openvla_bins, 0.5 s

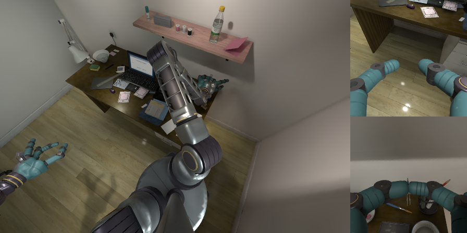R 314 -352 1176, 37 -66 66, 91 40 -11, 0, tips 0 -14 208, 37 149 219, 0 10 210, -37 137 226. L -798 203 891, 16 -51 84, 99 11 -11, 40, tips 0 35 232, 37 -164 207, 0 -32 234, -37 -164 207. Camera 1116, 0 -46 -89

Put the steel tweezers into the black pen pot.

182 123 162 128 124 90 0 128 128 128 128 128 128 128 128 128 128 128 128 129 127 128 128 128 128 51 128 128 128 128 128 128 128 128 128 128 128 128
